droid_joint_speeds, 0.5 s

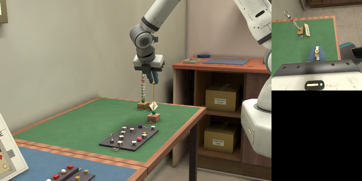R joints 9 27 114 -46 53 -51, 501 -197 172, -14 -55 -82, -97 25 0, 12. Torso joints 572. Base. Camera 357 1130 430, 16 -96 -22, -99 -16 -2

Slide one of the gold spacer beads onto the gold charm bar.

[0.00, 0.18, 0.03, -0.13, -0.14, 0.20, 0.91, 0.000, 0.000, 0.000, 0.000]
